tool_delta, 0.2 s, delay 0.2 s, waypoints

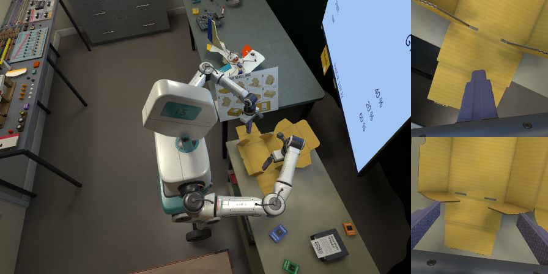R 302 1184 511, -15 99 3, 95 14 28, 128. L 190 1259 781, 4 98 -17, -69 -10 -71, 0. Base. Camera 1303, -6 86 51, 100 7 0

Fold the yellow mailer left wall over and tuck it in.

R505500499501494500500 L500501501500500501501 B500500500
